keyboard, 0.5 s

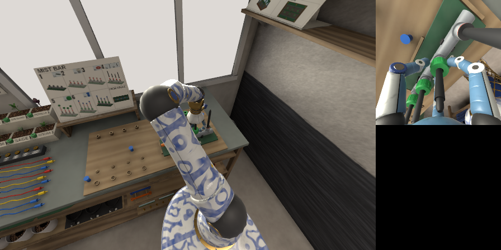R 41 658 543, 2 100 2, 37 1 -93, 40, tips 0 -28 146, 25 14 146, -24 13 146. Base. Camera 1516, 0 75 66, 100 0 0

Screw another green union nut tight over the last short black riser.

> d2 s1 k1 q30 z5 thumb 0 -3 1 index 1 1 0 middle -1 1 0
